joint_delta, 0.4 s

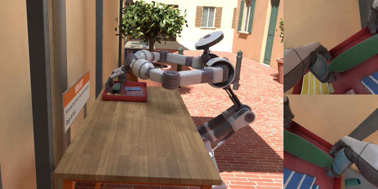R joints 131 37 -92 91 61 -70 62, 914 -124 893, 2 0 -100, 100 -4 2, 66, tips 21 15 154, 29 102 155, 5 102 155. L joints 124 36 -82 90 57 -74 56, 917 114 895, 2 1 -100, -100 0 -2, 66, tips 21 -15 153, 30 -101 155, 6 -102 155. Torso joints 271. Base. Camera 724 2383 1459, -1 -97 -26, -100 0 4

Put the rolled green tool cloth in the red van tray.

R508502508502510492489502t500499500i500500500m500500500 L510500504501509490496502t500501500i500499500m500500500 B500500500
